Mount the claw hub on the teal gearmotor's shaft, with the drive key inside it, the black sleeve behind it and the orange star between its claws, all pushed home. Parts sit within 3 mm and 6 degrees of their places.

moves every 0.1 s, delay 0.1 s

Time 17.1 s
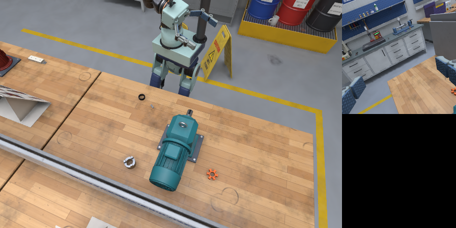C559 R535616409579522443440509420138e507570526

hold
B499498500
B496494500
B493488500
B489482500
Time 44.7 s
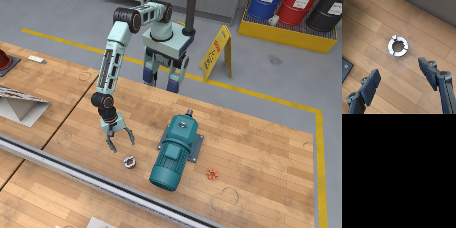C559 R443725338515594469410500455083e455620435

B518517502
B511511501
hold
hold
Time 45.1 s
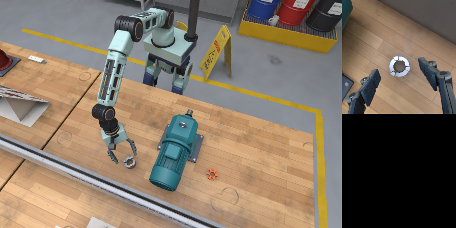C559 R446725326515594470411500455083e458620423

hold
hold
hold
hold
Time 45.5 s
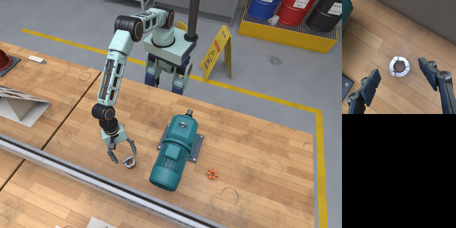C559 R446725326515594469411500455083e458620423

R501504500
R502510499500500500494
R503519497500499500500
R504525496500499499490
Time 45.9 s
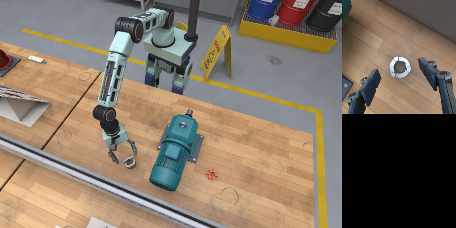C559 R447728326516594469411500455080e458621422

R503529497
R502529498499500500497
R502527499
R501523500
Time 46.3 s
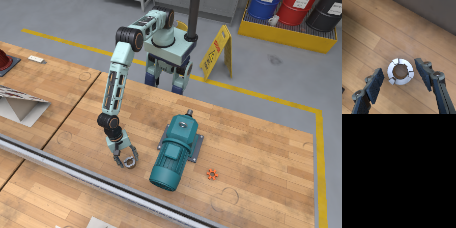C559 R448742325517594469411501454070e457631419

R500517500
R499510500
hold
R500501500
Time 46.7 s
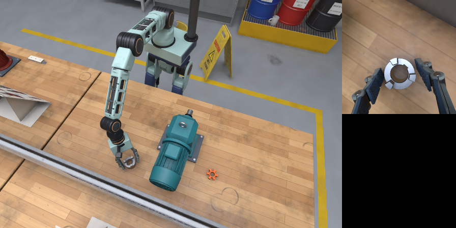C559 R448747325516594469411500454070e457635418

hold
hold
R500500500500500500475
hold
hold
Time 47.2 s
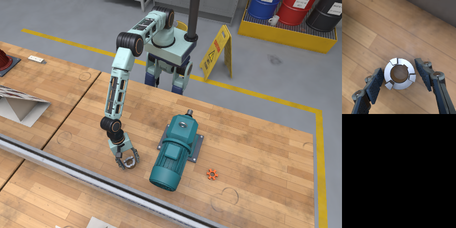C559 R448747325516594469411500454068e457635418

hold
hold
hold
hold
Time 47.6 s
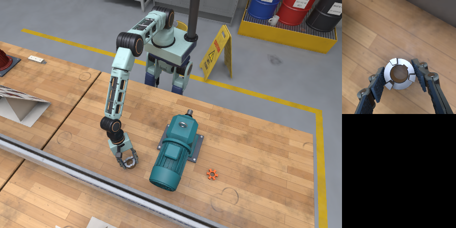C559 R448747325516594469411500454057e457635418

R500496500
R501491501
R503484505499500501500
R507479511497500503500
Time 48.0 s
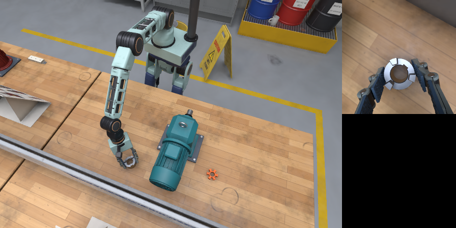C559 R449744326516594469411500454057e458631419

R513476519495500505500
R518478526493500507500
R522483533492501509500
R525488537491501510500
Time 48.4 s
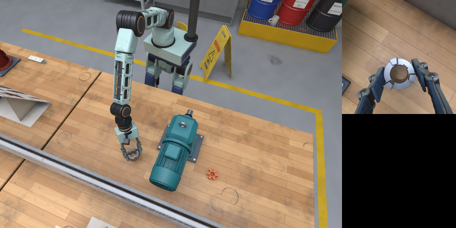C559 R456736336505591458411485456057e463610427

R526490538491501511500
R525491538491502511500
R524493537490503511500
R524494538490503511500e539486505
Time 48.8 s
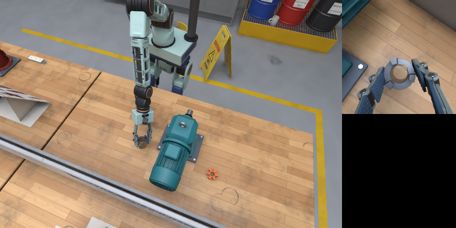C559 R468732354489582444415463463057e475597433

R524494538490503511500e543493502
R525494537489504511500
R525495538489505511500
R526497540489504511500
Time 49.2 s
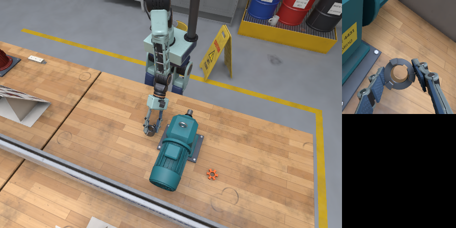C559 R478730371473568432421444476057e493596433

R529498540488503510500
R531498541487503510500
R535498542485501509500e562543489
R539499542484499508500e568552495
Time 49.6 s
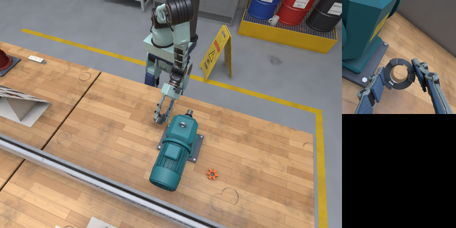C559 R490729387462551423428431489057e508604429

R542499539483497508500
R545498535481495508500
R546497527480492508500e567560526
R545496518480489508500e570551546
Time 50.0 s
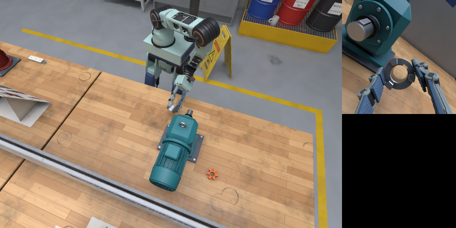C559 R508728404463524410437422505057e537628430

R544494509480486508500e563544556
R540492501481485507500e547540554
R534492496484485507500e535531548
R526493494488488506500e523525539
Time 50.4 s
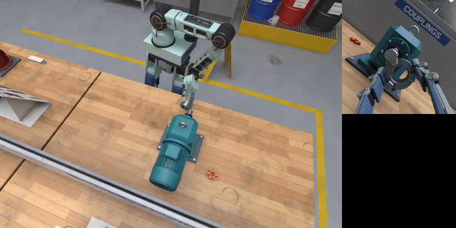C559 R527726407482492402444419516057e564648451

R517496495493492504500e513517526
R510497497496495503500e507510516
R504497498e504504507
R501498499499499500500
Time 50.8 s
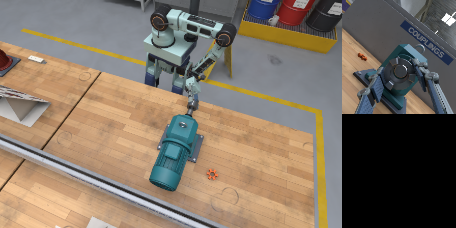C559 R534724405495482402447417518057e571656464

hold
hold
R498500497499501501500e501503503
R497501494e502504505
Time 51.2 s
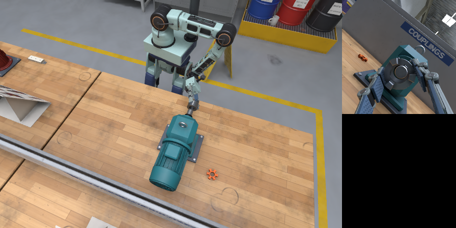C559 R533724404494481402447417519057e571657465

R496501491e502505506
R495500489e501504504
R495499490e500501500
R496499490e498501496
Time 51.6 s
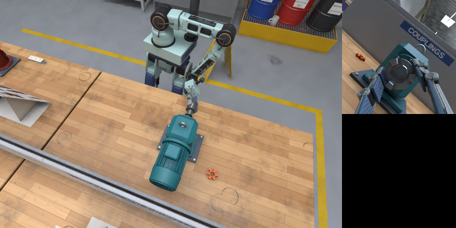C559 R532725400494481402447417519057e572658467

R495499488e498500495
R494499486
R494499486
R495499487
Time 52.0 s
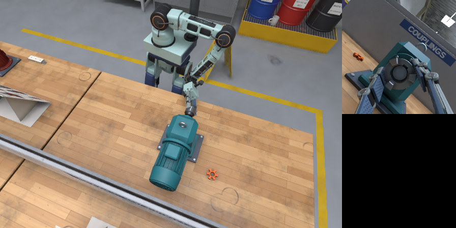C559 R529725394494481402447417519057e571659464

R496499491
R497499495
R498499496
hold
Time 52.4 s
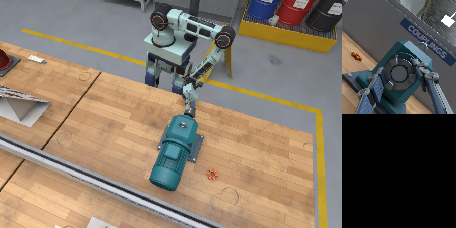C559 R529725392494481402447417519057e570659462

hold
R500500499
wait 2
R499499499
R500499500
hold
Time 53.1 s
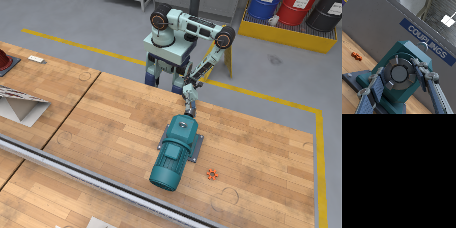C559 R529725392494481402447417519057e570659462

hold
hold
R500500500500500500512
hold
hold
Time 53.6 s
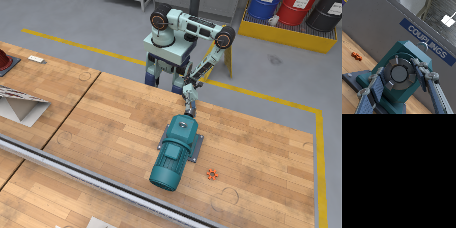C559 R529725392494481402447417519060e570659462

hold
hold
R500501502
R500501506500500500506
R503500512500500499500
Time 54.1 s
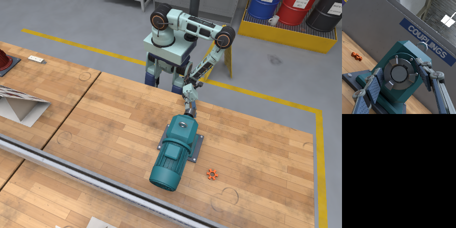C559 R529725393494481402447417519069e570659463

R509499516501501498508
R517495514503503497500
R525490508505504494500
R533487496508505491500
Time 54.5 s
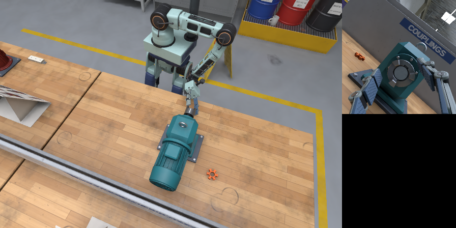C559 R533724398492483402445418518078e572654465

R538487483511507489500
R541491471513508486500
R538497463514508484503e479454486
R531505456514507484500e477467480
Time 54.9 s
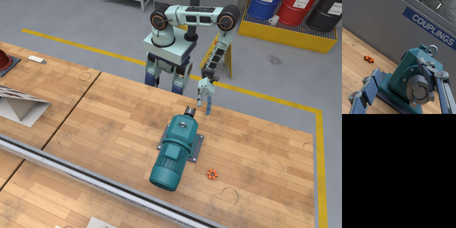C559 R551719390478504402431428512078e565626461

R524511451515507483500e474477472
R515516446516507481500e471483468
R507518446516507481500
R498517446516507480500
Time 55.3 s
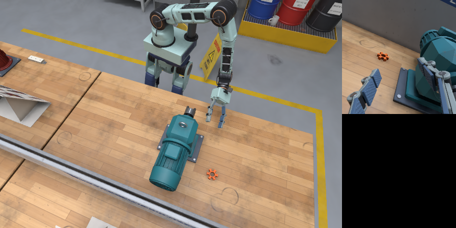C559 R561724368472533410416447507081e553619448

R492515446516508480500
R488513447516508480500
R488511450516508481500
R489510452515507483500
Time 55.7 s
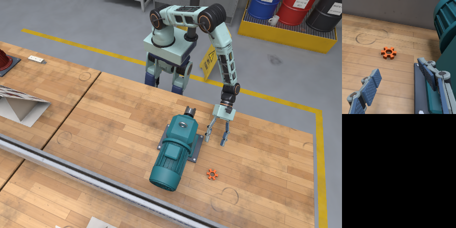C559 R559729347473557422406468509081e540618436

R492511454513507484500
R495511458511507485500
R498511464510506487500
R499510471508504490500
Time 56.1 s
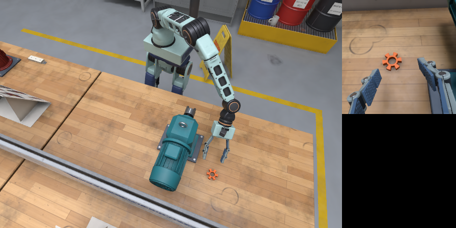C559 R556733324482578440402491517081e521630420

R499510477506503493500
R499508485504502495500
R499505492502501497500
R500502497501500498500
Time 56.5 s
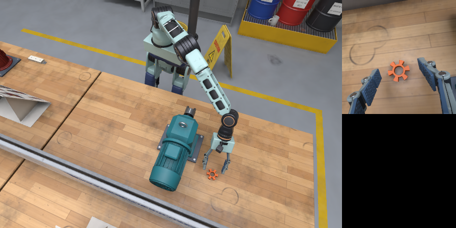C559 R556736316487584448402499521081e518639416

hold
hold
hold
R501504499
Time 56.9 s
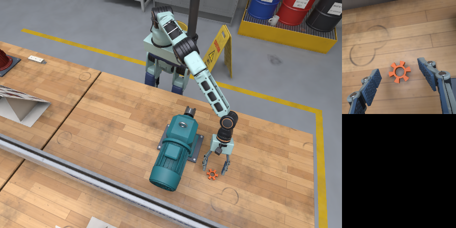C559 R556736315489585449402500521081e517641416

R501510498500500500494
R502518498
R502522498500499500491
R502521498
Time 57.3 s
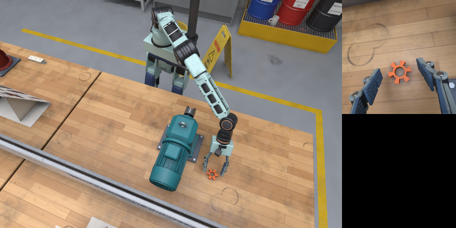C559 R556742314489585449402500521073e518647416

R502518498
R501512499
R500507500
R500503500
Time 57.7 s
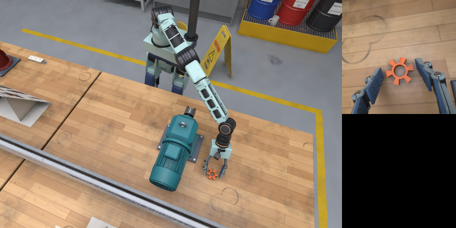C559 R557748313489585449402500521071e520653416

R500502500500500500497
R500500500500500500497
hold
hold
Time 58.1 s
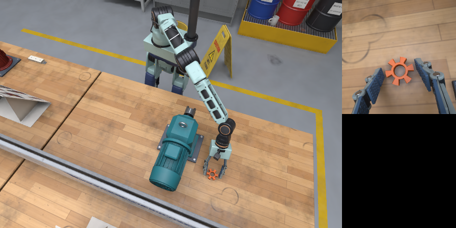C559 R557749313489585449402500521068e520653416

hold
R500500500500500500477
hold
hold
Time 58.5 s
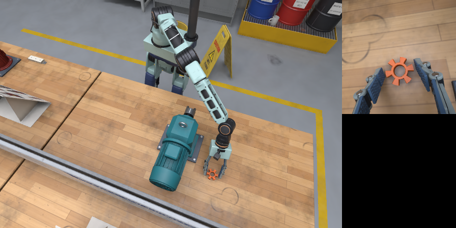C559 R557749313489585449402500521062e520653416

hold
hold
hold
R500499500
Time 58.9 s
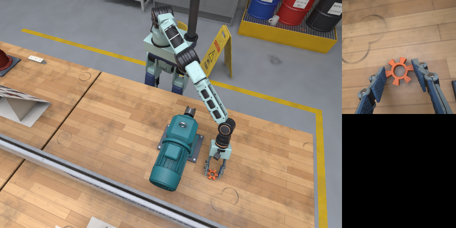C559 R557749313489585449402500521056e520653416

R500496500
R500491501500499500500
R500486505500497502500
R500482510501495505500
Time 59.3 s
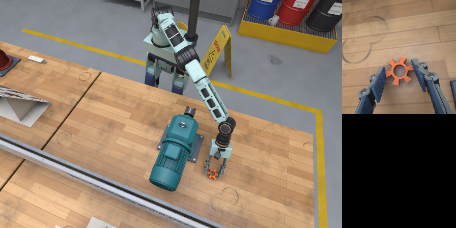C559 R557747314489585448402500519056e519651416

R501481517503491509500
R502483523504488513500
R502487529505484516500
R502491532506482519500
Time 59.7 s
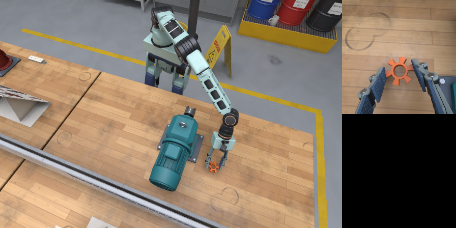C559 R558739322485585449401484503056e519639417

R501493533506481520500e513478511
R502493532506481520500
R501493532506481520500
R501494530506481520500
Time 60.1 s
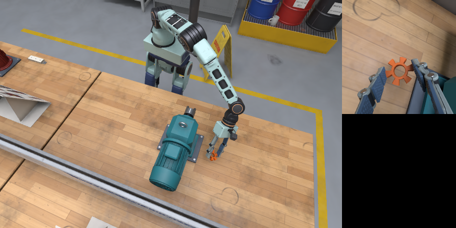C559 R558736337475583450414457473056e523629421

R501495529505480519500
R501495530505480519500
R501495531506481519500
R501495531506481520500
